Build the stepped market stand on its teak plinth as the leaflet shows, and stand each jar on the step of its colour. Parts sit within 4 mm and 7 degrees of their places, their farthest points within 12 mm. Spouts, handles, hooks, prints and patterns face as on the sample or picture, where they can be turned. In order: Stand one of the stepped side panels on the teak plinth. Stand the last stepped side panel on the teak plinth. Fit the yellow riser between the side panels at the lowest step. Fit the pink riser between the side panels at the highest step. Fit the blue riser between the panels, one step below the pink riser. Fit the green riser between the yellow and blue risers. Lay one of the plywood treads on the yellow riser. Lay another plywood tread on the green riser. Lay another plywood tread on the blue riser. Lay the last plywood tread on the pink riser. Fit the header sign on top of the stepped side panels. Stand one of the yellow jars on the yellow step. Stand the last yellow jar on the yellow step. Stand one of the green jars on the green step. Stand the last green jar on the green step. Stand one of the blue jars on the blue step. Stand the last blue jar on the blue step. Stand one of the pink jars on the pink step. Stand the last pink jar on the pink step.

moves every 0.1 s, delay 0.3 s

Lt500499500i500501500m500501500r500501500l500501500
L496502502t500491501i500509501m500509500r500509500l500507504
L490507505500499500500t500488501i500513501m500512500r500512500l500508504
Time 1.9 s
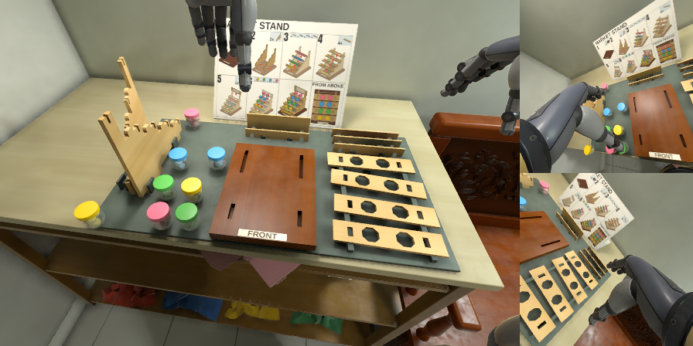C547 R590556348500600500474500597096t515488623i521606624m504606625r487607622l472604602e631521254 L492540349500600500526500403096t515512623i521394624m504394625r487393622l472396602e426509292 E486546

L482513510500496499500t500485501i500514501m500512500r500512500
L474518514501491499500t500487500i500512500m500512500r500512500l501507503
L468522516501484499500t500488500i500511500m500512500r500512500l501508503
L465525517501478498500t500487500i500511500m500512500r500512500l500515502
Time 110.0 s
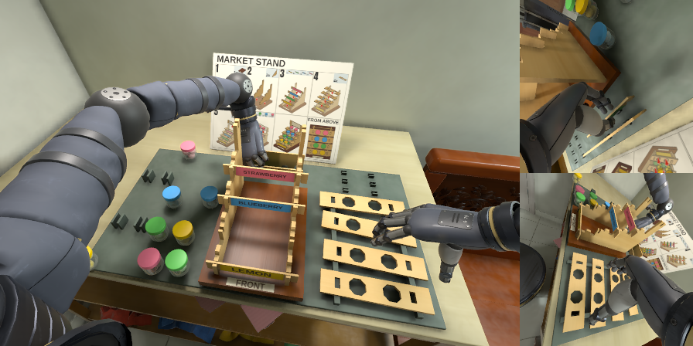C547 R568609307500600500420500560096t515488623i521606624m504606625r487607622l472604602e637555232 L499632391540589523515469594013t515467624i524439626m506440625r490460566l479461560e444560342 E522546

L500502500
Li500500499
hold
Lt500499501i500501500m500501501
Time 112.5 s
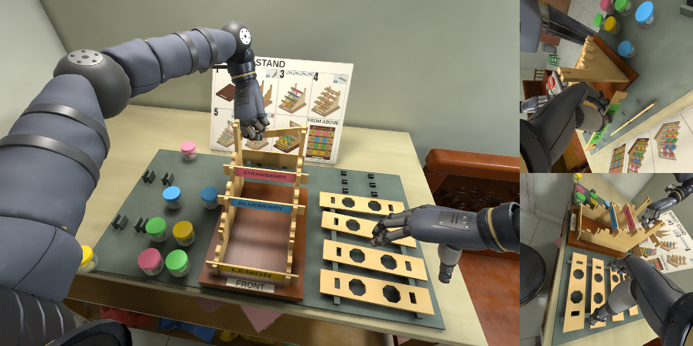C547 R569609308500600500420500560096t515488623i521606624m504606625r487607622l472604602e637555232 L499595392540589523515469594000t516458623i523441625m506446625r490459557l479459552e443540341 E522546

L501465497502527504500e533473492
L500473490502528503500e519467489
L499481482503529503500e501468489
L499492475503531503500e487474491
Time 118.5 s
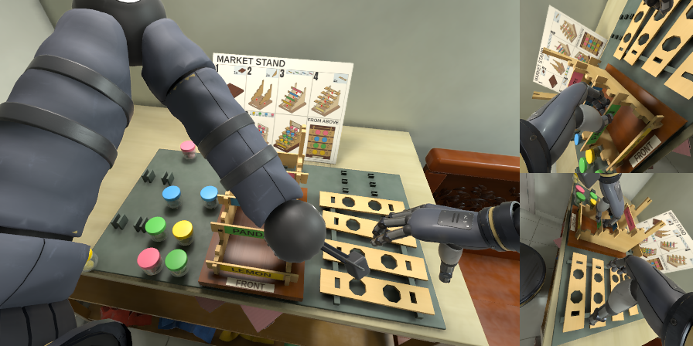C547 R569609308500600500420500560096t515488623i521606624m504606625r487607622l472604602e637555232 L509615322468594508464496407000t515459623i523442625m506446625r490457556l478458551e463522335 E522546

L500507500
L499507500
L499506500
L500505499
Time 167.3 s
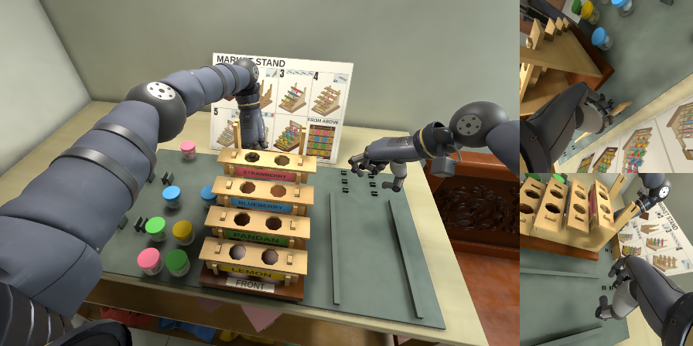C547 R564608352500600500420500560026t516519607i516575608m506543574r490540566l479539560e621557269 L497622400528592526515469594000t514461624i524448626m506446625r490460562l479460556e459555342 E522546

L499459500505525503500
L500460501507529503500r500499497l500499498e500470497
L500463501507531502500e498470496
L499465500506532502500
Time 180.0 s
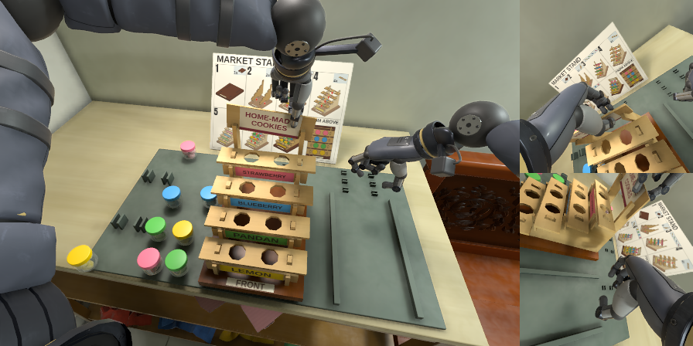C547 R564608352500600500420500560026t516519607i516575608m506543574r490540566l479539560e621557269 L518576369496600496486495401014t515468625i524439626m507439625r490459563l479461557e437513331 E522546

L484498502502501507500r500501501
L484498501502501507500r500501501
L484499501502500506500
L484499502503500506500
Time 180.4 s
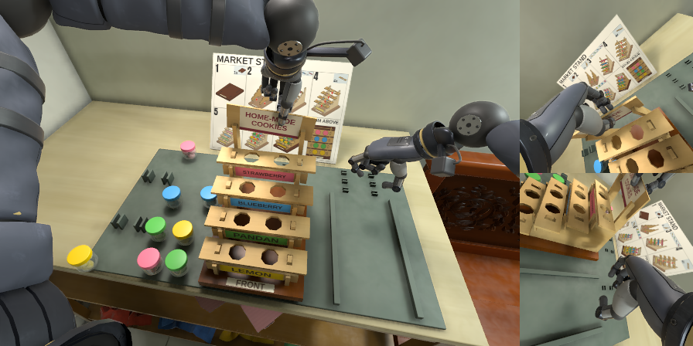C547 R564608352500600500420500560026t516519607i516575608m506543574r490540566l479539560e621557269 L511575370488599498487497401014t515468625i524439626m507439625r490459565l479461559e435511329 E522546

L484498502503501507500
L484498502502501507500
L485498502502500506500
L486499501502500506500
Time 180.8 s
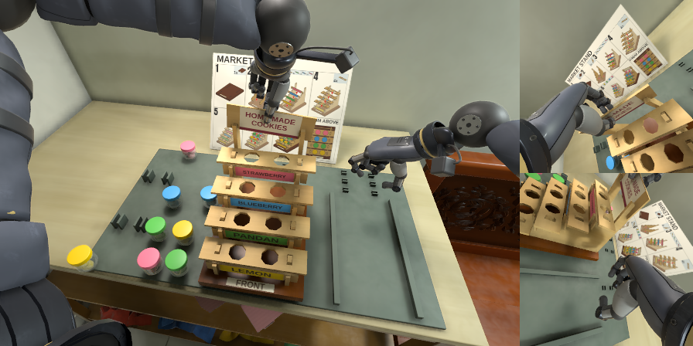C547 R564608352500600500420500560026t516519607i516575608m506543574r490540566l479539560e621557269 L504574371478598502486499401014t515468625i524439626m507439625r490460566l479461559e433510327 E522546

L488499501501501505500
L493499501501501503500
hold
hold
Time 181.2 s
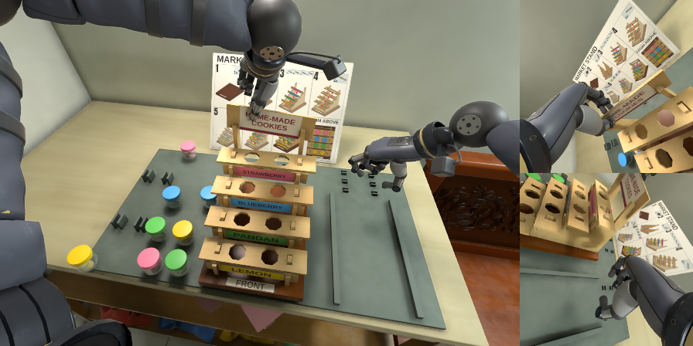C547 R564608352500600500420500560026t516519607i516575608m506543574r490540566l479539560e621557269 L496573371469595505485500401014t515468625i524439626m507439625r490460566l479461559e431509326 E522546

L500500500
Lt500495500i500505500m500504500
Lt500494500i500506500m500505500
Lt500494500i500506500m500505500
Lt500494500i500507500m500505500
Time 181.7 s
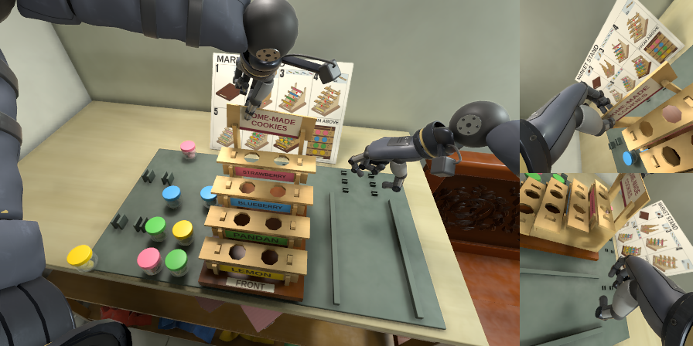C547 R564608352500600500420500560026t516519607i516575608m506543574r490540566l479539560e621557269 L496573372468594506485501401012t515467625i524440626m507440625r490460566l479461559e430509326 E522546

Lt500494499m500505500
Lt500497499i499503499m500501500
Lt501491497i498505497m499502498r500500499
Lt502485495i498507497m499505497r500500497l500500498
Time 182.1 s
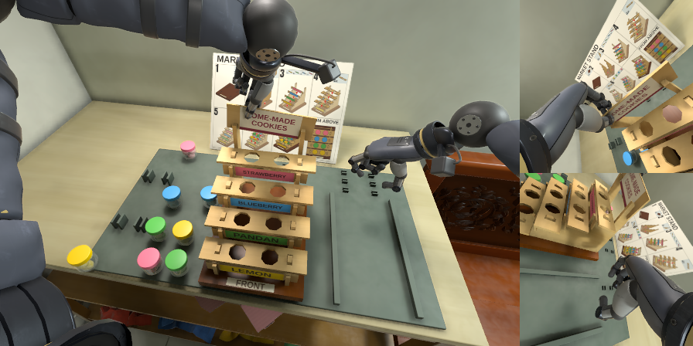C547 R564608352500600500420500560026t516519607i516575608m506543574r490540566l479539560e621557269 L496573372468594506485501401001t515462625i524446627m507445626r490460566l479461559e430509326 E522546

Lt502480493i498507497m499506497l501500497
Lt503478491i498507496r500500497
L500499500499500500500t503477491i498508496m500506497r500500497l501499497
Li498510495r500500497
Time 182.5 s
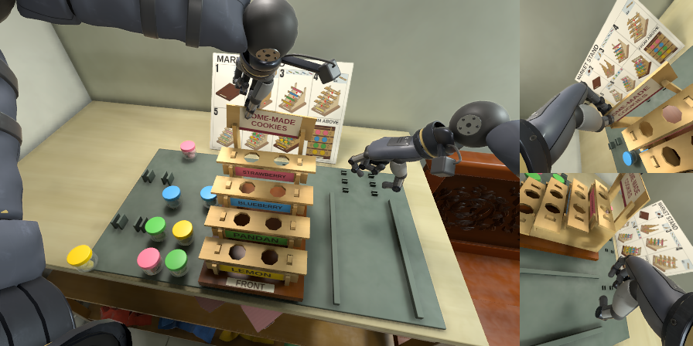C547 R564608352500600500420500560026t516519607i516575608m506543574r490540566l479539560e621557269 L496573372468595506485501401000t515462625i523448626m506447624r490460564l479461558e430509326 E522546

L500501500499500499500m499508496r500500497l500500498
L499503500499500498500r500500497l500500498
L499505500499500497500l500500498
L500506500499500496500
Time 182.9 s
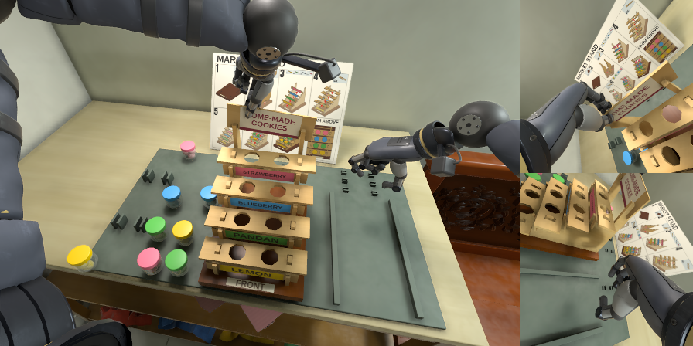C547 R564608352500600500420500560026t516519607i516575608m506543574r490540566l479539560e621557269 L496573372468595505485500401000t515460625i524447626m507446625r490460561l479460555e430509326 E522546

L500506500499500496500r499499498l500499499
L500507500500500497500
L500506500500500498500
L500505499499500498500r500499499l500499499
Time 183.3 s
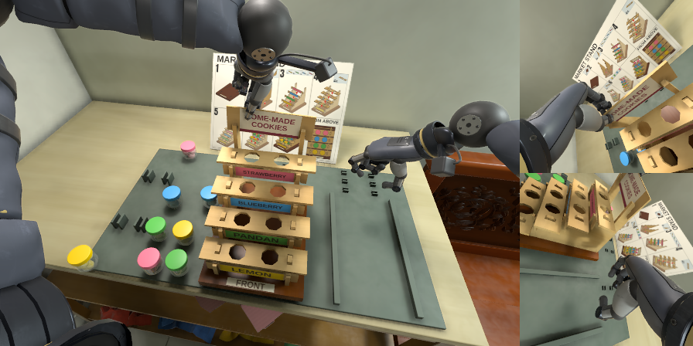C547 R565608352500600500420500560026t516519607i516575608m506543574r490540566l479539560e621557269 L496575372472596504485499401000t514460624i524447626m506446625r490460558l479460553e428511327 E522546

hold
L501503500
Lr500498499
hold
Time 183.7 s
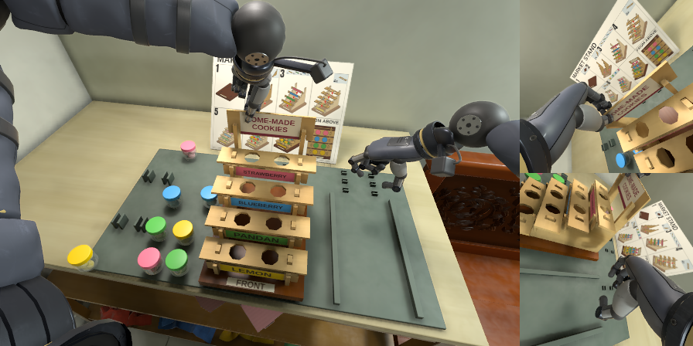C547 R565608352500600500420500560026t516519607i516575608m506543574r490540566l479539560e621557269 L496576372476597503485500401000t514460624i524447626m506446625r490458557l478459551e426512327 E522546

Lt502484494i498508497m500506497r500499500
L500501500t501495498i499503499m500502499r500501500
L499499499t500501500i500499500m500499500
Lt500502500i500498500m500498500r500501500
Lt500503500i500497500m500497500
Lt500504500i500496500m500496500
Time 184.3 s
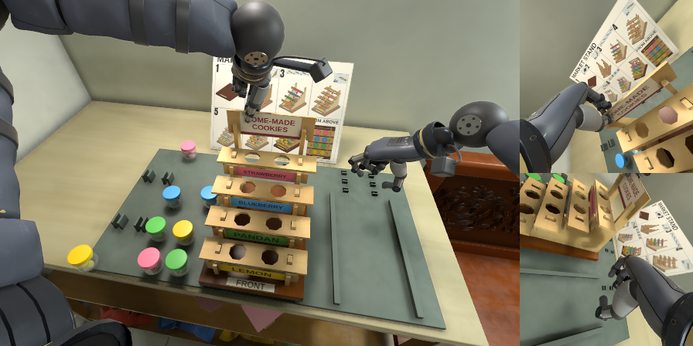C547 R564608352500600500420500560026t516519607i516575608m506543574r490540566l479539560e621557269 L495576372476597503485499401001t514461625i524446626m506445625r490458556l478459551e426512327 E522546

Lt500505500i500494499m500494500r500500503l500500503
Lt501504500m500497501r500501504l500501503
Lt501502500i500498500r500501507l500501504
R501498503 L500495500l501502505
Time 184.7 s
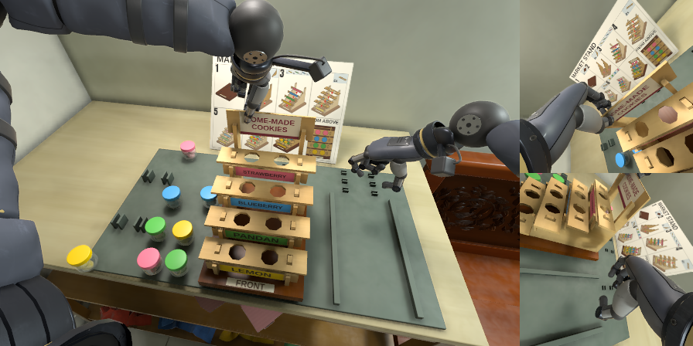C547 R564608352500600500420500560026t516519607i516575608m506543574r490540566l479539560e621557269 L495576372476597503485499401008t514465625i524442626m506442625r490458556l478459551e426512327 E522546

R502494507 L500487500r500501504l500500503
R505489512 L500479500500500498500m500499500r500500502l500500502
R507485518 L499473499500500495500r500500502l500500502e490492491
R508482522 L497471493500501491500
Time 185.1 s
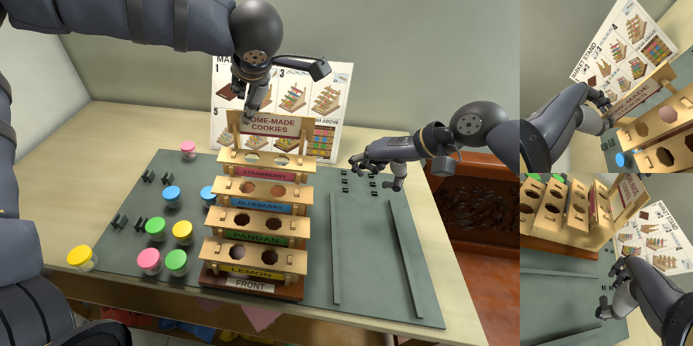C547 R565607353500600500420500560026t516519607i516575608m506543574r490540566l479539560e620557270 L495575372476597503485499401013t515468625i524439626m506439626r490459563l478461557e426511326 E522546

R510479525 L495473486499503487500
R510479524500501500500 L493480480498503486500
R508482521 L492486477498502489500
R507488516 L492491479498502493500l501500500
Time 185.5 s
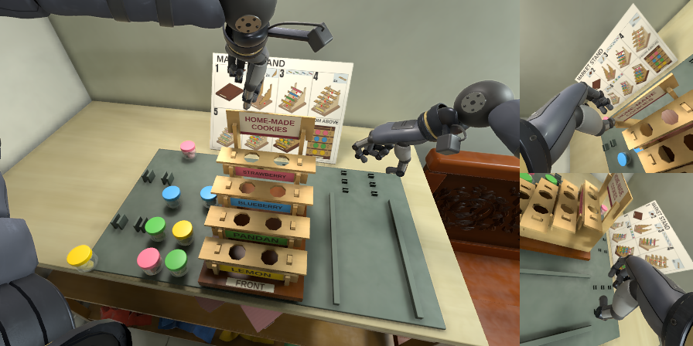C547 R569600363500600500420500559026t516519607i516575608m506543574r490540566l479539560e615555276 L495562369488599503483501401014t515468625i524439626m506439626r490460566l478461559e417510322 E522546

R506491511 L494495484
R504494506 L497498490
R502498503
L500500499
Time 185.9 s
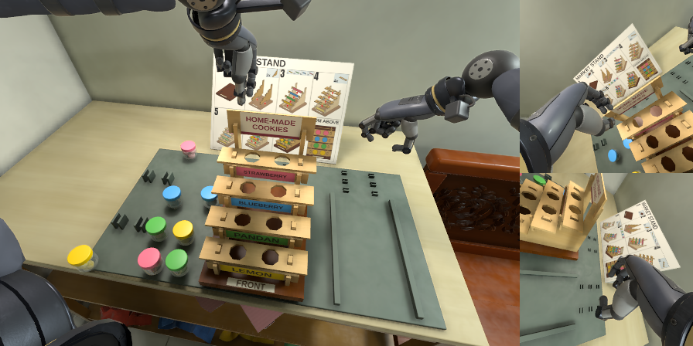C547 R572594369500600500420500560026t516519607i516575608m506543574r490540566l479539560e610552281 L492558361500600501480501402014t515468625i524439626m506438626r490460566l479461559e408513317 E522546

hold
hold
B500500506
B500500519
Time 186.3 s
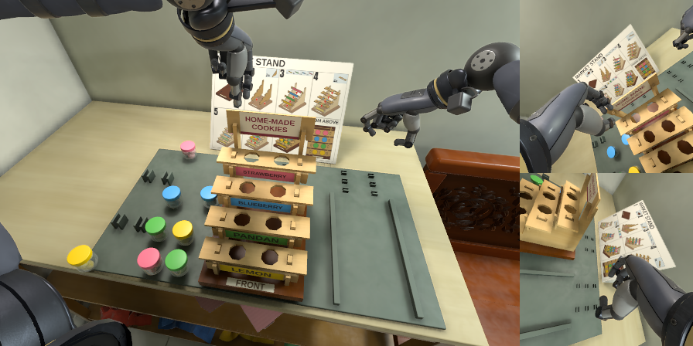C547 R572593371500600500420500560026t516519607i516575608m506543574r490540566l479539560e609552282 L492558359500600500480500402014t515468625i524439626m506438626r490460566l479461559e407513317 E522546

L499500500 B500500538
R497499501500499500500 L497501500 B500500553
R496499501 L496501500 B500500562
L497500500500500499500 B500500563
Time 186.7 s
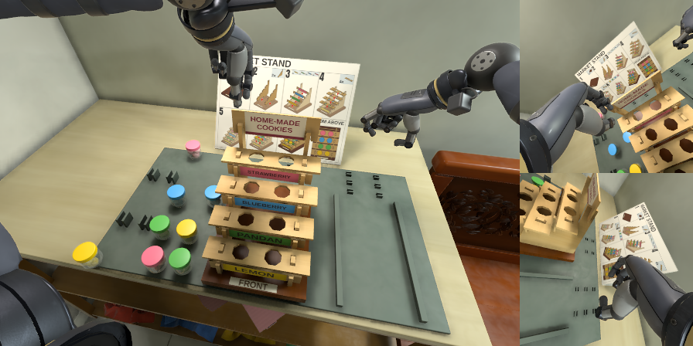C547 R572593371500600500420500560026t516519607i516575608m506543574r490540566l479539560e608552282 L492558359499600501480500402014t515468625i524439626m506438626r490460566l479461559e407513317 E522546

B500500558
B500500545
B500500528
R503500499
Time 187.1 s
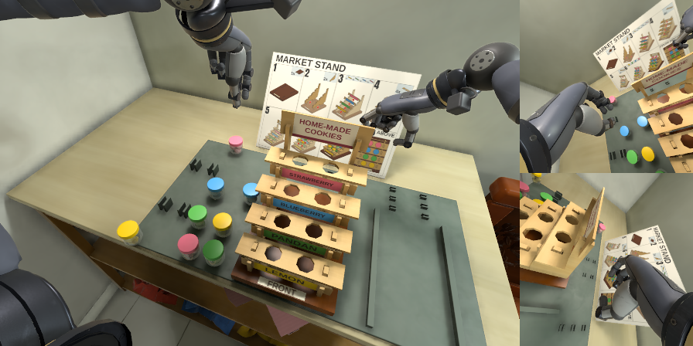C547 R572593371500600500420500559026t516519607i516575608m506543574r490540566l479539560e610552280 L491558359500600500480500402014t515468625i524439626m506438626r490460566l479461559e409513318 E522546

L503500500
hold
hold
hold
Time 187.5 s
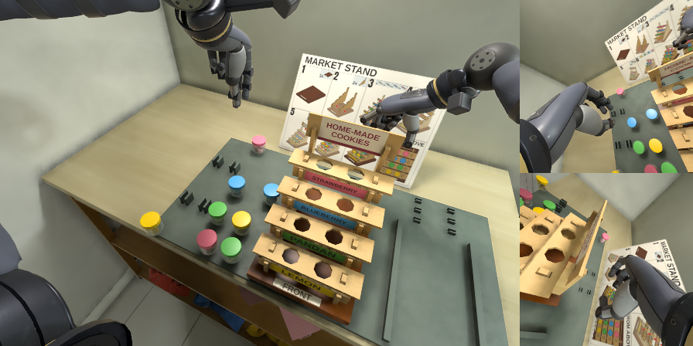C547 R572593371500600500420500560026t516519607i516575608m506543574r490540566l479539560e608552282 L492558359500600500480500402014t515468625i524439626m506438626r490460566l479461559e407513317 E522546

L499500500
hold
hold
L501508497500499500500t500505500i500495500m500495500
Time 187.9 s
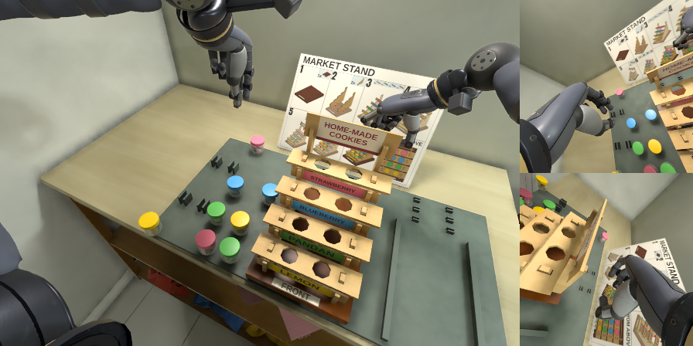C547 R572593371500600500420500560026t516519607i516575608m506543574r490540566l479539560e609552282 L492558359500600500480500402014t515468625i524439626m506438626r490460566l479461559e407513317 E522546

L501517494500496500500t500513500i500486500m500487500
L499525492499489500500t500521500i500480500m500480500
L497529490498482500500i500483500m500484500
L495530490497474499500
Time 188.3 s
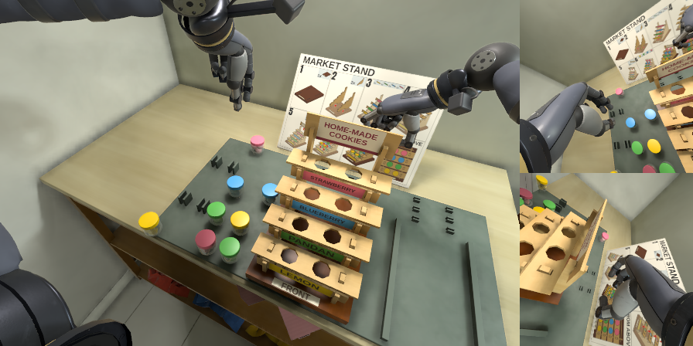C547 R572593371500600500420500560026t516519607i516575608m506543574r490540566l479539560e609552282 L492562358500600500483500401024t515473625i524434626m506433626r490460566l479461559e408514318 E522546

L493528491496469498500e520493508
L491525493496466498500
L489523493496466498500
L488522493497466498500
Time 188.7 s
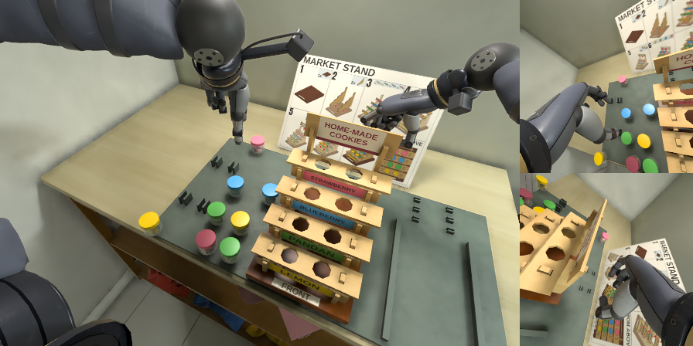C547 R572593371500600500420500560026t516519607i516575608m506543574r490540566l479539560e609552282 L490574354502600496518496402057t515489625i524417626m506417626r490460566l479461559e414512321 E522546

L487521493498466498500
L486520493498466498500e511502506
L485519493498466498500e508503505
L485517493499465498500e505505505
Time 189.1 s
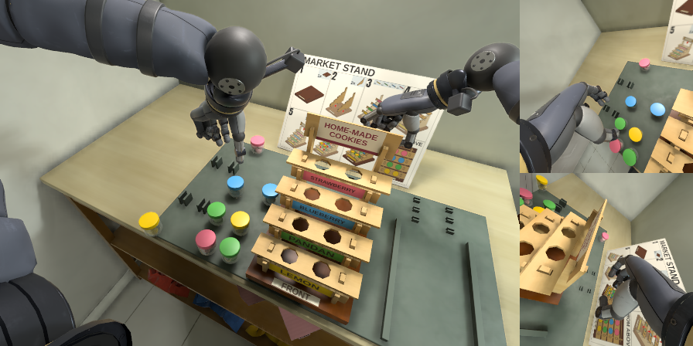C547 R572593371500600500420500560026t516519607i516575608m506543574r490540566l479539560e609552282 L485584350508600495564491423058t515490625i524417626m506417626r490460566l479461559e420513325 E522546

L484517493500465498500e502507505
L483517494500466499500e499508504
L483516494500466499500e497508503
L483514494500466499500e495508502
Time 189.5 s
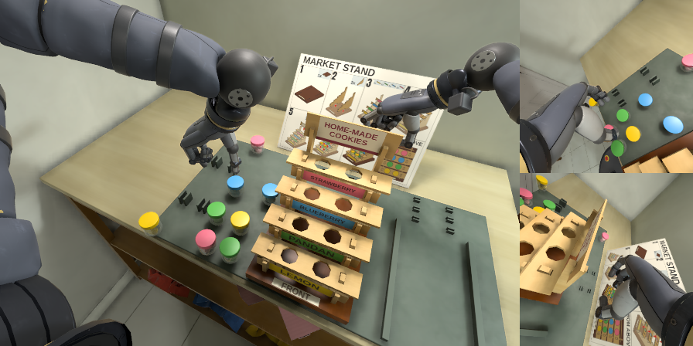C547 R572593371500600500420500560026t516519607i516575608m506543574r490540566l479539560e609552282 L478593347513599500595487471058t515490625i524417626m506417626r490460566l479461559e422515327 E522546

L482513494500466500500
L481513495500465500500
L481514495499465501500
L481513495499466501500
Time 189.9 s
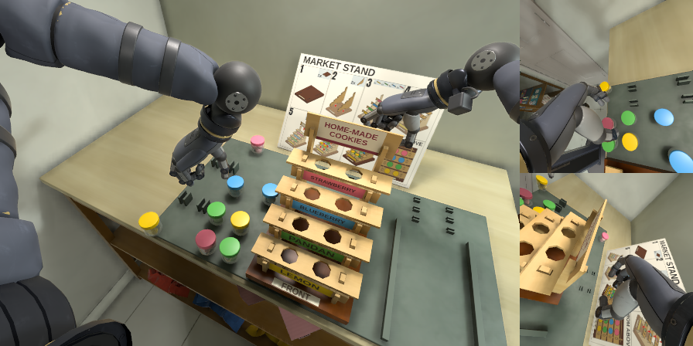C547 R572593371500600500420500560026t516519607i516575608m506543574r490540566l479539560e609552282 L470599345512599507597486521058t515490625i524417626m506417626r490460566l479461559e420518328 E522546

L480512495499466501500e481520498
L480511496498466501500e477522496
L479511496498466501500e474524493
L478511496497466501500e474522490
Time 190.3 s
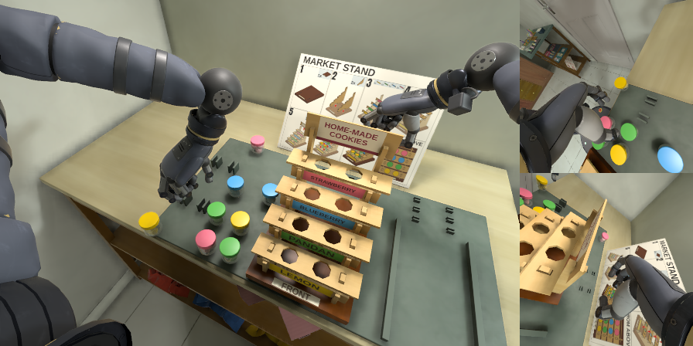C547 R572593371500600500420500560026t516519607i516575608m506543574r490540566l479539560e608552282 L462604343507599510574488567058t515490625i524417626m506417626r490460566l479461559e413525327 E522546

L478511497497466501500e472523487
L477510497497467501500e471524484
L475511497496467500500e471523481
L474512497496468499500e470524477
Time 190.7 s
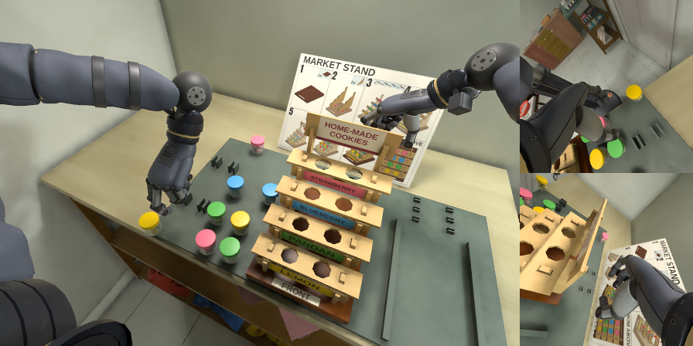C547 R572593371500600500420500560026t516519607i516575608m506543574r490540566l479539560e609552282 L452609341500600508532493595058t515490625i524417626m506417626r490460566l479461559e402535323 E522546

L473513497497470499500
L473515497497475499500
L476517498498482499500
L485517499499490500500e489513488
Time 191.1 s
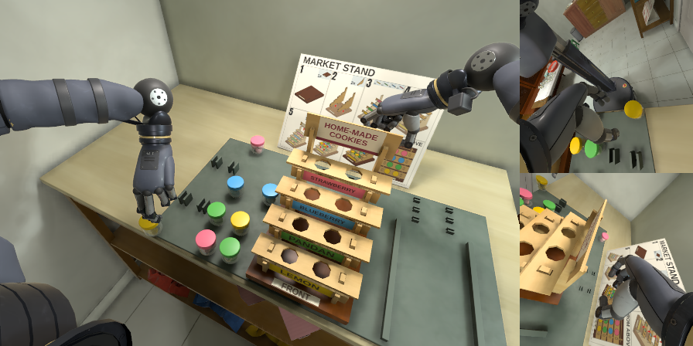C547 R572593371500600500420500560026t516519607i516575608m506543574r490540566l479539560e609552282 L442614340499600502491497600058t515490625i524417626m506417626r490460566l479461559e389545313 E522546

L493516500e497507496
L498510500e500504501
Le500501500
L500500499500500500500
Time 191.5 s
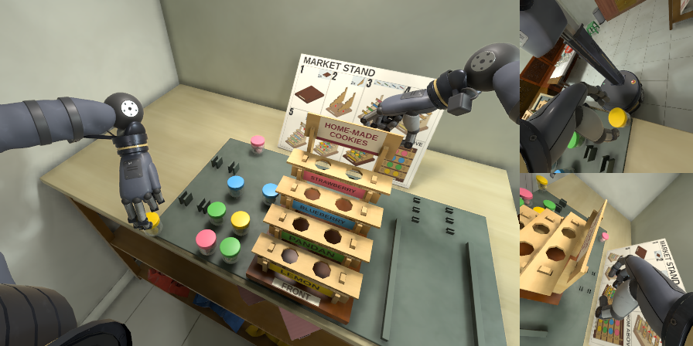C547 R572593371500600500420500560026t516519607i516575608m506543574r490540566l479539560e609552282 L435622339499600500473500596058t515490625i524417626m506417626r490460566l479461559e385549308 E522546

hold
hold
L500504500
L501508500
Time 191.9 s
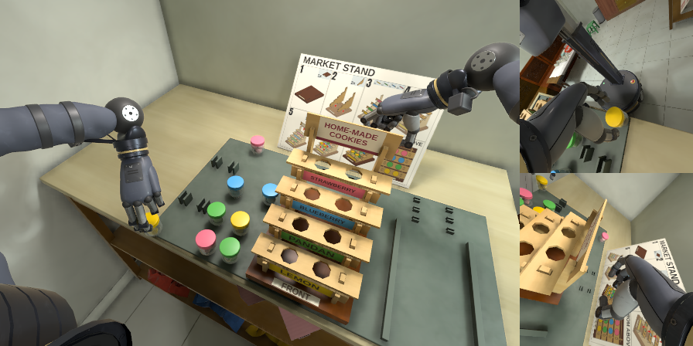C547 R572593371500600500420500560026t516519607i516575608m506543574r490540566l479539560e609552282 L435622339499600500473500596058t515490625i524417626m506417626r490460566l479461559e385550308 E522546

L501510500500500499500
L500510500
L500509499
L500507500
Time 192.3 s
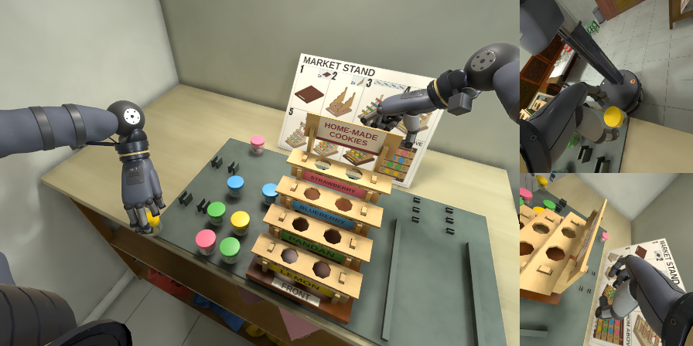C547 R572593371500600500420500560026t516519607i516575608m506543574r490540566l479539560e609552282 L435625339500600500473500596058t515490625i524417626m506417626r490460566l479461559e385550309 E522546

L500504500
hold
hold
hold
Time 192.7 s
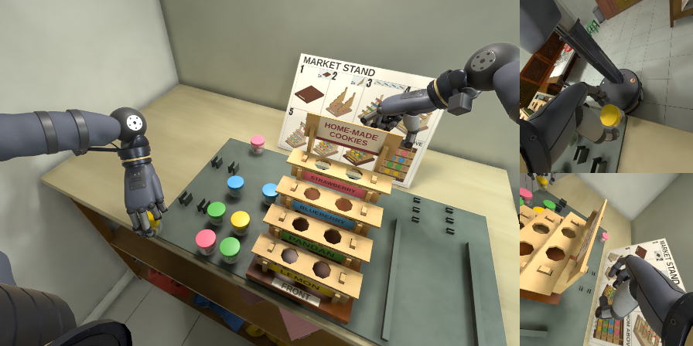C547 R572593371500600500420500560026t516519607i516575608m506543574r490540566l479539560e609552282 L435628339500600500473500596058t515490625i524417626m506417626r490460566l479461559e386551309 E522546

L500500500t500494500i500504500m500506500
L500501500500500501500
Li500504500m500506500
L500500500t500496500i500505500m500506500
Lt500496500i500505500m500506500
